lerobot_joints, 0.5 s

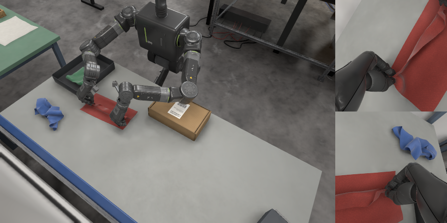R joints 74 19 -60 83 40 -106 79, 579 -108 876, -18 11 -98, 82 -52 -21, 0, tips 16 41 124, 21 52 126, 4 50 125, -13 47 122, -27 49 109. L joints 80 28 -67 83 64 -85 29, 570 117 879, -27 10 -96, -90 33 29, 0, tips 14 -46 123, 23 -51 126, 3 -44 124, -13 -47 122, -28 -49 110. Torso joints 232. Base. Camera 1019 671 1883, -51 -31 -80, -55 83 3
{"right_j1.pos": 73.9, "right_j2.pos": 19.0, "right_j3.pos": -59.7, "right_j4.pos": 83.4, "right_j5.pos": 39.8, "right_j6.pos": -105.8, "right_j7.pos": 79.4, "right_grip.pos": 0, "right_thumb_x.pos": 15.5, "right_thumb_y.pos": 40.7, "right_thumb_z.pos": 124.2, "right_index_x.pos": 21.0, "right_index_y.pos": 52.0, "right_index_z.pos": 126.1, "right_middle_x.pos": 3.5, "right_middle_y.pos": 49.6, "right_middle_z.pos": 125.5, "right_ring_x.pos": -12.7, "right_ring_y.pos": 46.5, "right_ring_z.pos": 121.8, "right_little_x.pos": -27.2, "right_little_y.pos": 49.3, "right_little_z.pos": 109.2, "left_j1.pos": 79.7, "left_j2.pos": 28.0, "left_j3.pos": -66.8, "left_j4.pos": 82.8, "left_j5.pos": 63.8, "left_j6.pos": -85.4, "left_j7.pos": 28.9, "left_grip.pos": 0, "left_thumb_x.pos": 13.6, "left_thumb_y.pos": -46.3, "left_thumb_z.pos": 123.1, "left_index_x.pos": 22.9, "left_index_y.pos": -51.4, "left_index_z.pos": 126.0, "left_middle_x.pos": 3.1, "left_middle_y.pos": -44.0, "left_middle_z.pos": 124.1, "left_ring_x.pos": -12.9, "left_ring_y.pos": -47.4, "left_ring_z.pos": 122.0, "left_little_x.pos": -27.9, "left_little_y.pos": -48.6, "left_little_z.pos": 109.5, "t1.pos": 231.9, "forward.pos": 0.0, "left.pos": 0.0, "turn_left.pos": 0.0}

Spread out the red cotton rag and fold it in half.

{"right_j1.pos": 73.0, "right_j2.pos": 20.0, "right_j3.pos": -61.7, "right_j4.pos": 86.3, "right_j5.pos": 36.4, "right_j6.pos": -104.0, "right_j7.pos": 79.5, "right_grip.pos": 0, "right_thumb_x.pos": 18.8, "right_thumb_y.pos": 72.7, "right_thumb_z.pos": 107.2, "right_index_x.pos": 18.7, "right_index_y.pos": 30.5, "right_index_z.pos": 115.7, "right_middle_x.pos": 4.7, "right_middle_y.pos": 39.6, "right_middle_z.pos": 120.4, "right_ring_x.pos": -12.7, "right_ring_y.pos": 46.4, "right_ring_z.pos": 121.8, "right_little_x.pos": -27.2, "right_little_y.pos": 49.2, "right_little_z.pos": 109.2, "left_j1.pos": 79.7, "left_j2.pos": 27.9, "left_j3.pos": -66.8, "left_j4.pos": 82.8, "left_j5.pos": 63.8, "left_j6.pos": -85.4, "left_j7.pos": 28.9, "left_grip.pos": 0, "left_thumb_x.pos": 19.0, "left_thumb_y.pos": -74.5, "left_thumb_z.pos": 107.8, "left_index_x.pos": 18.6, "left_index_y.pos": -31.4, "left_index_z.pos": 116.7, "left_middle_x.pos": 5.2, "left_middle_y.pos": -37.3, "left_middle_z.pos": 120.3, "left_ring_x.pos": -12.8, "left_ring_y.pos": -47.4, "left_ring_z.pos": 122.0, "left_little_x.pos": -27.9, "left_little_y.pos": -48.6, "left_little_z.pos": 109.5, "t1.pos": 231.9, "forward.pos": 0.0, "left.pos": 0.0, "turn_left.pos": 0.0}
